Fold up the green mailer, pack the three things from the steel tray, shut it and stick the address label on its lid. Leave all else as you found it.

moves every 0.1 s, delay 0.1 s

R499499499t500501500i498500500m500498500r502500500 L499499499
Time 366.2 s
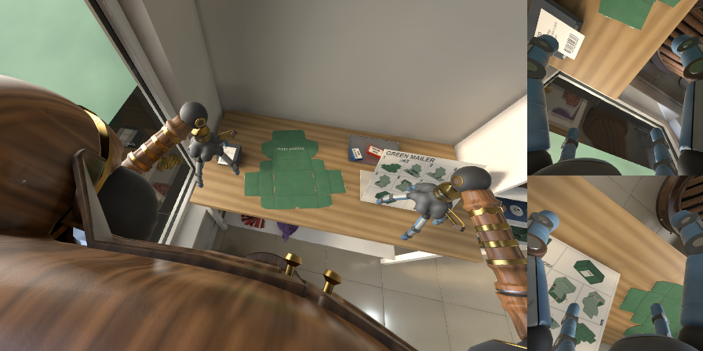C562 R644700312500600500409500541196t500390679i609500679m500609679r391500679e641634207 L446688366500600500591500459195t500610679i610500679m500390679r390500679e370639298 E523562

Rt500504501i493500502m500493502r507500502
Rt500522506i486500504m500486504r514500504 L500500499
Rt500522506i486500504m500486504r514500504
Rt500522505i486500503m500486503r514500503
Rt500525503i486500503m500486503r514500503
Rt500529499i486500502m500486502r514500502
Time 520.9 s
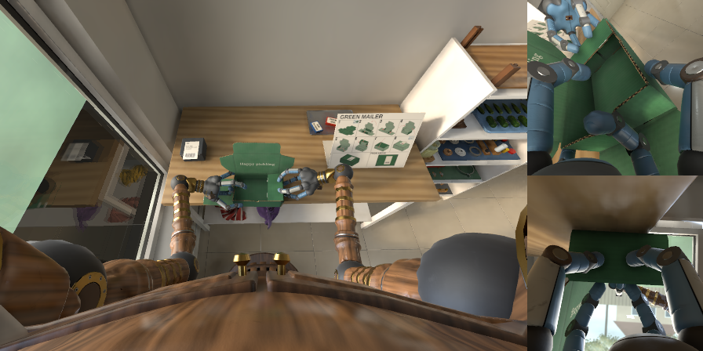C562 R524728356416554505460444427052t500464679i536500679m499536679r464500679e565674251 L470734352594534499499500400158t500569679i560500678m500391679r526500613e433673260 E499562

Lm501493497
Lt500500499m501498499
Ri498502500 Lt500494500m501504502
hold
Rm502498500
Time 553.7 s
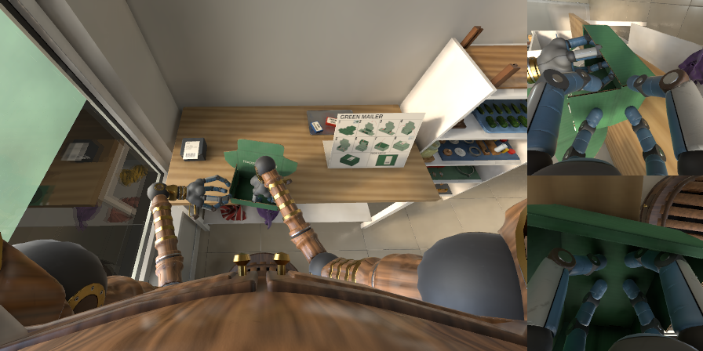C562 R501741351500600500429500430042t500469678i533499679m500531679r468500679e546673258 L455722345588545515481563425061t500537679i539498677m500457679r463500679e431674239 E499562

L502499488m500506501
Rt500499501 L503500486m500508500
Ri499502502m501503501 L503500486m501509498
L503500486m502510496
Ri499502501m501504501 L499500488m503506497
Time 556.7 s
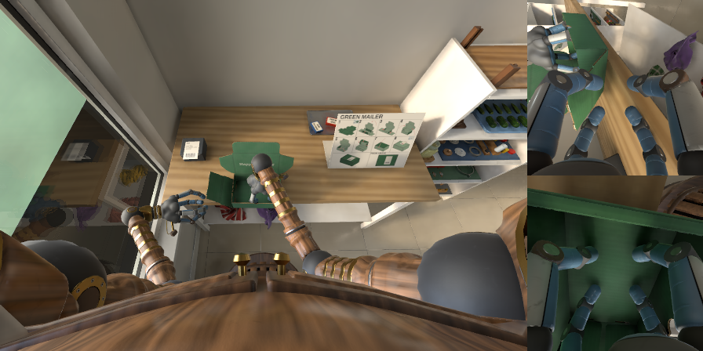C562 R497740354500600500441500419075t500453679i547500679m500547679r453499679e541672259 L424735336586542530496564423056t500537679i538500679m500462680r463500679e430674240 E499562

R503500498500491500500
R502499498500491500500m500499500
hold
R501500499
R501500499
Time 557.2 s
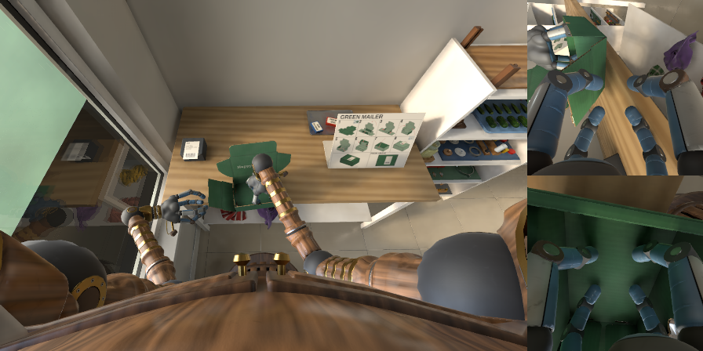C562 R498740353500600500452500412074t500453679i547500679m500547679r453499679e542672259 L424735336586542530496564423056t500537679i538500679m500462680r463500679e430674240 E499562

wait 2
R501499500500503500500t500506500i494500500m500494500r506501500 L505499513500499500500
R502499501500506500500t500511500i489500500m500489500r511501500 L509498525500498500500
R502500502500507501500t500512500i488500500m500488500r512500500 L507498518
R502500502501507501500t500502499i498500499m500498499r502500499 L503499505
R504499501501506500500t500510496i486500494m500486494r514500494
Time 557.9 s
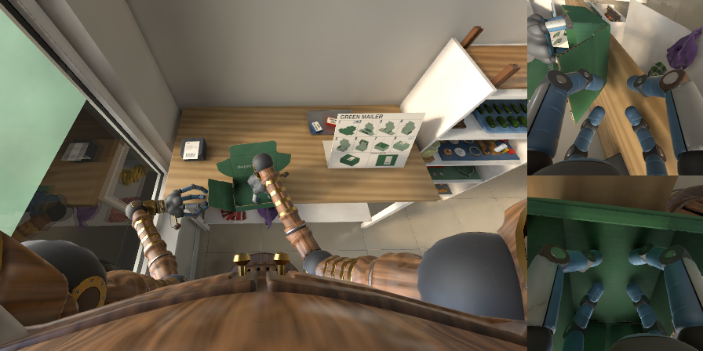C562 R499740354500600499445499416056t500463679i538500679m500538679r462500679e542672259 L427734344585542532497564423055t500538679i538500679m500462680r463500679e430674244 E499562

R506499499500504500500t500502500i497500500m500497500r502500500
R507499499500503500500
R506500500500503500500t500500502i501500503m500502503r499500503 L502498500
R505505500t500505498i492500497m500492497r508500497 L509491501501501500500
R504508499t500514493i479500490m500480490r520500490 L517484502502503500500
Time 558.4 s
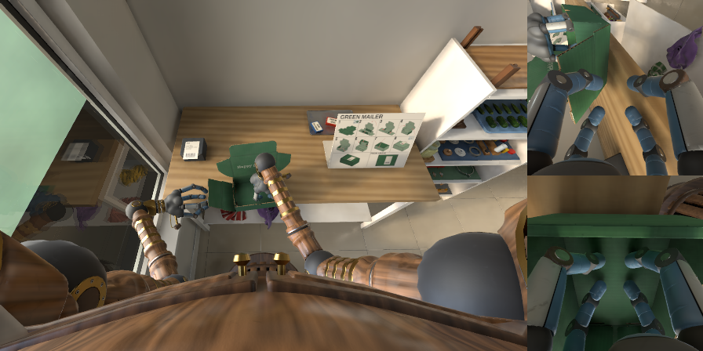C562 R501740355500600500438500421047t500467679i533500679m500533679r466500679e543672259 L427734344585542532497564423055t500538679i538500679m500462680r463500679e430674244 E499562

R503507498t500501499i498500499m500498499r502500499 L520482503502505500500
Rt500503500i496500499m500497499r503500499 L521483504502505499500
R501502498t500502501i496500499m500496499r504500499 L523485504502505498500
Rt500501500i495500498m500495498r505500498 L524487504502505499500
Rt500491505i511500505m500510505r491500505 L525489505502505499500
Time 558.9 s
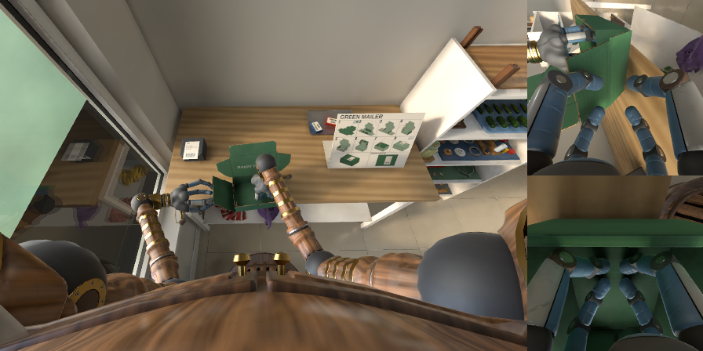C562 R502742355500600501438500421025t500477674i521500674m500522674r478500674e543672259 L438726346588540526492566426055t500538679i538500679m500462680r463500679e430674242 E499562

Rt500488506 L526491505502506499500i499499500
Rt500487507r489500505 L527494505503507499500i499499501
Rt500487506i509500504m500509504r491500504 L525496504503506499500i499499501
Rt500487505i508500503m500508503r492500503 L516498503
Rt500487505i509500503m500509503r492500503 Li501500501
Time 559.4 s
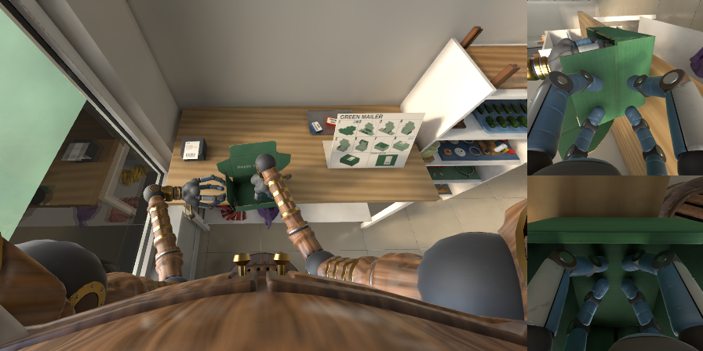C562 R501741355500600501438500421035t500473677i527500677m500527677r472500677e543672259 L452722348591538518485570430055t500538679i536499679m500462680r463500679e431674243 E499562

Rt500487505 L501499499i502501500
Rt500488505i508500503m500508503r493500503 Li503501500
Rt500488505 L501499499500501500500t500499500i499500499m500502499
Rt500488504i507500503 L502500499500503500500t500498500i499500500r501500500
Rt500488504m500506503r494501502 L503501499500504501500
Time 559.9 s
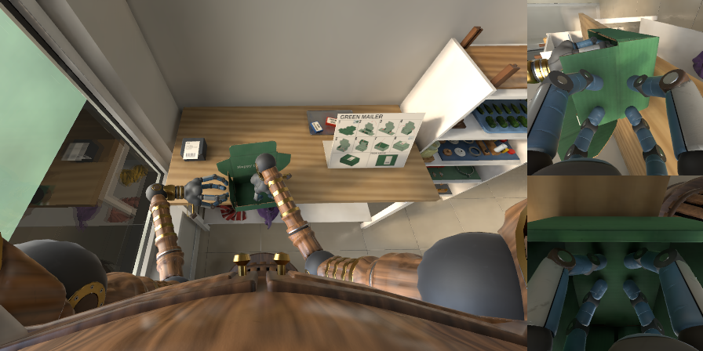C562 R501741355500600501438500421043t500469679i532500678m500532678r468500679e543672260 L453721348591537517484570430055t500537679i537500679m500463679r463500679e431674244 E499562

L508499499500502508500
L513496500499500515500
L517495501498499517500
Rm499505502 L518498501498498516500
Rr497500501 L519508500499499510500
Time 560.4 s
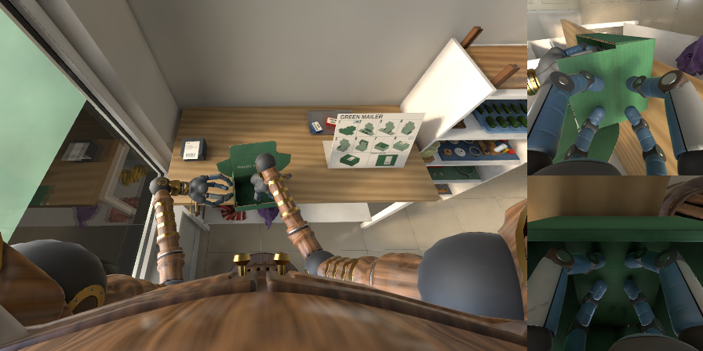C562 R501741355500600501438500421046t500467679i532500679m501532679r467500679e543672260 L457721348583553513470565430052t500536679i535500678m500464679r464500679e431674240 E499562

Rt500491503 L518517499500500504500
Ri505500502r498500501 L511514500i503501501
L507507499
Rt500492503m498505502 Li502503501
Ri504501502r498501501 Li501504501
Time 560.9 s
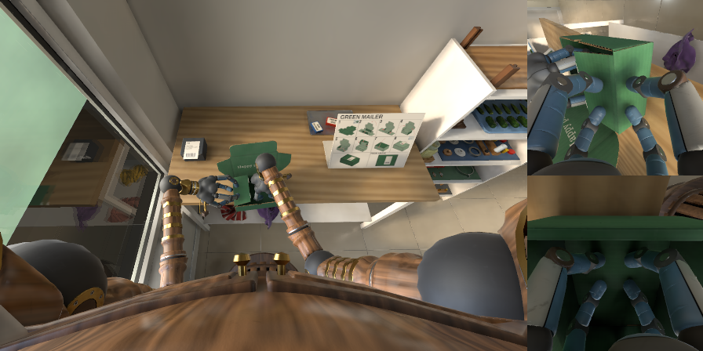C562 R502741355500600501438501421046t500466679i533499679m501532679r467500679e543672260 L463726349578561514465561429052t500535679i536497678m500464679r465501678e431673238 E499562

Rt500493502r499501501 Li502505501
Rt500494502 L506505499500500500500r499498502
Ri504502502 L507509499500500501500i502506501r499497502
Rt500496502r500501501 L509512499499501504500t500501500i501507501
Ri503502502 L510512499499500508500
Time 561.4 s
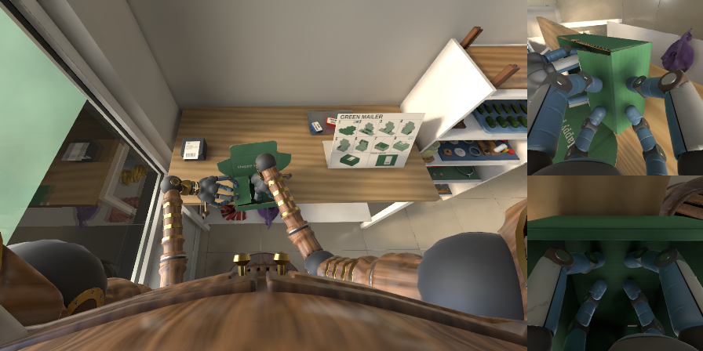C562 R502741355500600500438500421047t500466679i533499679m500532679r467500679e543672260 L463727349577563515464561429052t500535679i537497679m500464679r465501678e431673237 E499562

Rt500497502 L511510499499500511500i500507501
Rt500497502 L512508499498500514500i499505500r499496502
Rt500498502m498504502 L512506500497500516500i497506500
Rt500498501r500501500 L512505500497501517500t500499500
Rt500499501i502502502m498503502r501500500 L511505500496500517500i496505499r501495500
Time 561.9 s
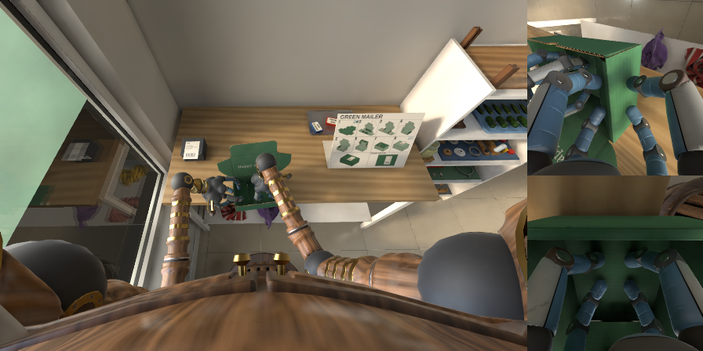C562 R502741356500600501438501421047t500466680i533500679m500533679r467500680e543672260 L465731349559579514453548426053t500536679i539500680m500464679r462502680e430673235 E499562

Ri502502501m498503501 L510505501496500516500i495504498r502495500
Rt500499500m498502501 L510505501496500516500r503495499
L509505501495500516500
Rt500499500r501500499 L509505501495500516500i496501499r504495499
Rt500501500i501502501m499502501 L509505501495500516500
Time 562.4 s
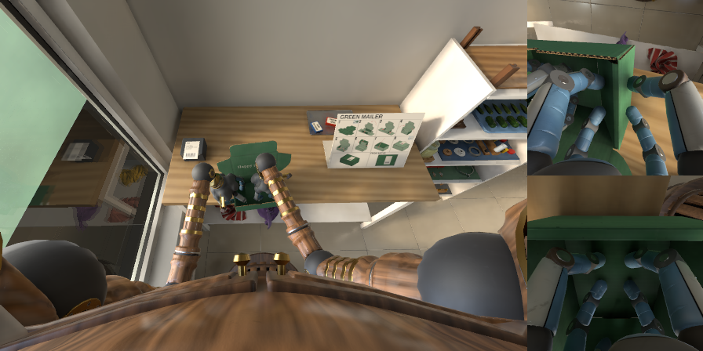C562 R502741356500600500438500421047t500466680i533500679m500533679r468500679e543672260 L466733349530595508441525423052t500536679i536503679m500464679r462500680e432674241 E499562

L508505500495500516500i497500499r504496498
Rm499501501 L508505500495500516500t500498500i497500499r504496498
Rt500501500 L507504500496500512500i498500499
Rt500502500 Li498499499r505496498
Ri501501500 Lt500497499
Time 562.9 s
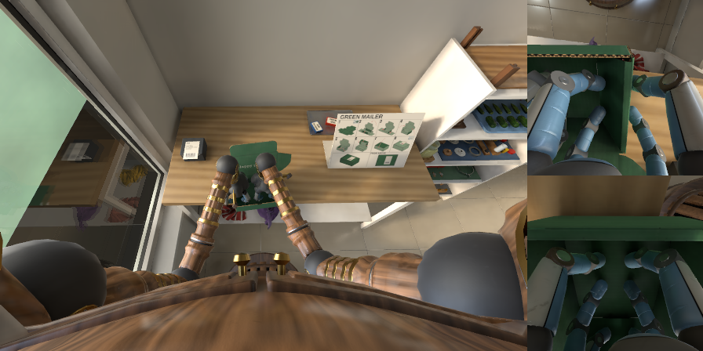C562 R501741355500600500438500421047t500467679i533500679m500533679r469500679e543672260 L467734349501600501438501421054t500537680i535502679m500464679r462500679e436674250 E499562

Rm499500500
Rt500502499i500501500 Lt500496499i499500500
Rt500503499m499499500 Lt500498499i501500500m500504500r502499499
L503502499
L502503499m500504500r501500499
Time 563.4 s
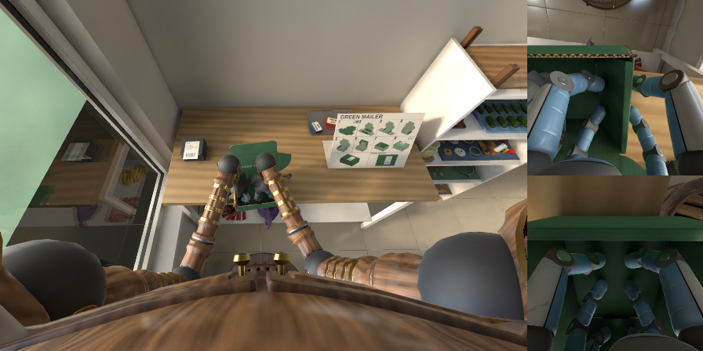C562 R502741355500600500438501421046t500468679i532500679m500533679r469500679e543672260 L467734349500600500438500421053t500537680i535500678m500465679r463500679e437674250 E499562

Lt500492497i492500497m500507497r509499497
Rm500498501 L501503498t500483493i480500491m499519491r522499491
Ri500501501 L500503498t500475488i470500484m499530483r533498483
L501502499t500476488i475501487m499525486r531498483
Ri500501501 L502501500500500500500t500480490i485502493m498516492r526497486
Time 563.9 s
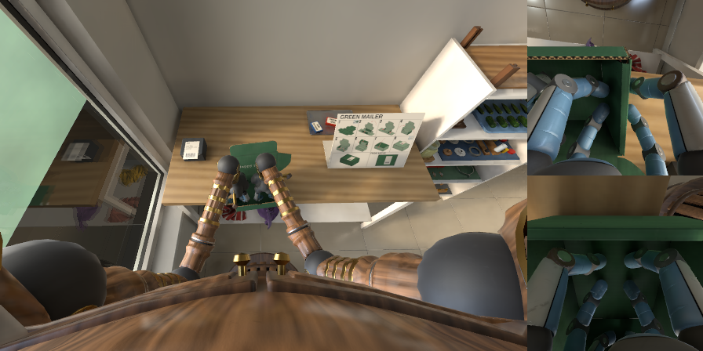C562 R501741355500600500438500421043t500469679i532500679m500532679r469500679e543672260 L466735349500600500438500422033t500531677i522499672m501478673r471502676e436674250 E499562

L501501500t500480490i488506495m494512494
Li488507495m493512494r524496487
Ri500502501 L500501500i488509494m492512493
L500502500
L499502500t500481489i488511493m491512493r523495486
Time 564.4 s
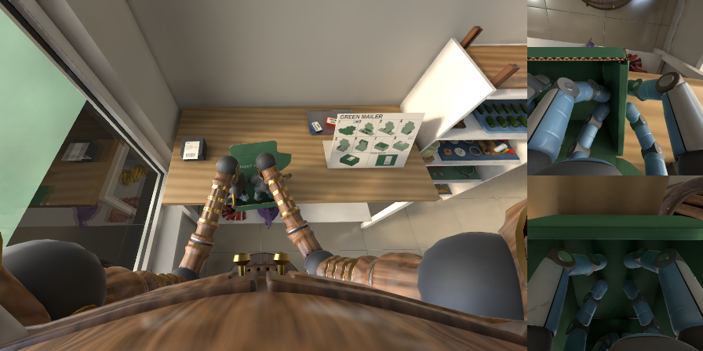C562 R501741355500600500438500421042t500469679i532499679m499531679r469500679e542672260 L466735349501600500438501422029t500529677i519496672m504481673r474503675e436674249 E499562

hold
Rt500499500i500503500 L499502499t500481489i489513494m490512493r523494486
Rm501500500 L498503499
Rm501501500 Lt500481489i489514494m489511494r524494486
Ri501503501r499500501 L497503499t500483491i484504491m496516490r522497487
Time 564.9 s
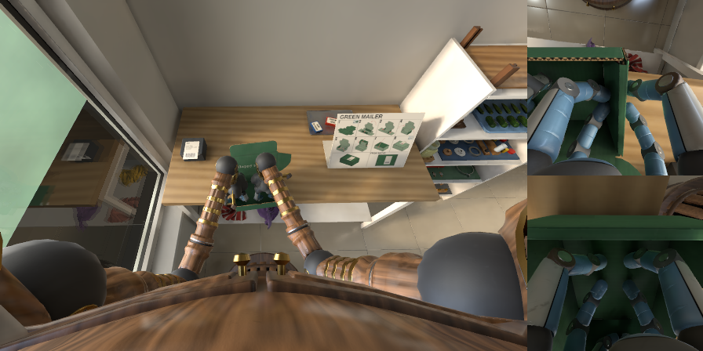C562 R501741355500600499438499421042t500469678i531500679m499531679r469500678e542672260 L466735349501600500438501422028t500528676i519496672m504481672r474503675e436674249 E499562

Rt500498501
Rr499499501 L496503499
Rm501500501
hold
Rt500497501m502500501 L497505499
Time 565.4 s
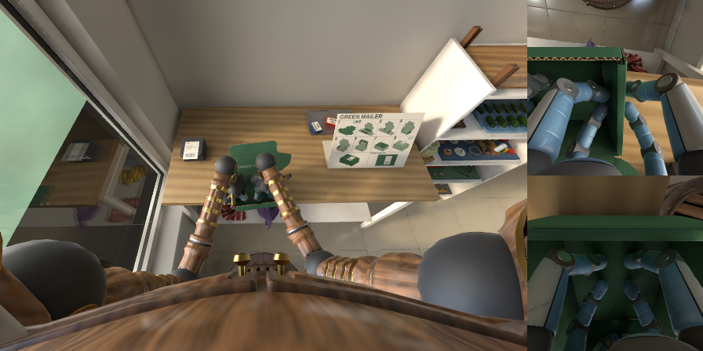C562 R501741355500600500438500421043t500469678i531500678m499532679r469501679e542672260 L465735349501600501438501422026t500526676i520495672m505480672r477503674e435674249 E499562

Ri502502501 L497507499
Rt500497502 L497509499
Rm502501501r498499501 L497510499
Ri502502502 L497512498
L497514498
Rr498499501 L497515498
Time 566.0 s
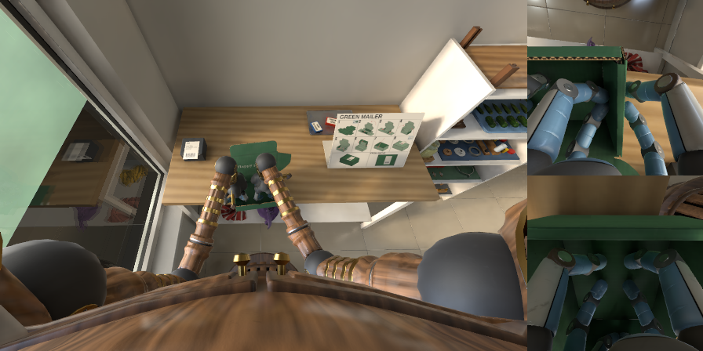C562 R501741356500600500438500421043t500469679i531500679m500531679r469500679e542672260 L465735350501600501438502422024t500525675i519493672m507481671r478504673e435674249 E499562

Rt500496501 L497517498
Rr498499501 L497518498
Ri503502501 L497520497
Rm502502501 L498521497t500487494m492515493r516495492
L498522497
